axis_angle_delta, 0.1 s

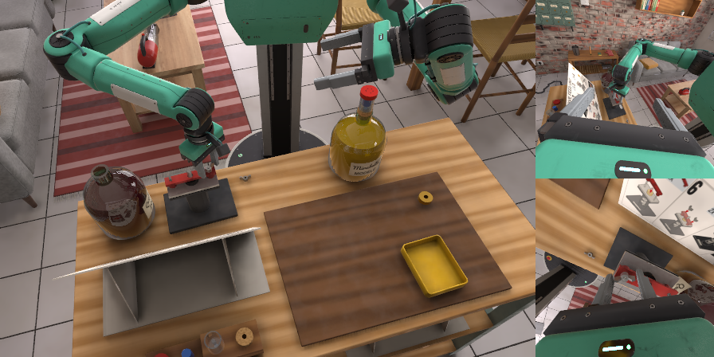R 549 -213 171, 1 -1 -100, 79 -61 1, 42. L 587 63 516, -18 -92 -36, -98 20 -3, 110. Base. Camera 1185 -40 975, -59 -2 -81, 2 100 -4

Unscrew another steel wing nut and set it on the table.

right position: 0.0 0.1 0.0; rotation: 0.02 -0.01 -1.00 30.3
left position: 0.0 0.0 0.0; rotation: -0.37 -0.93 0.07 0.1
base: 0.0 0.0 0.0
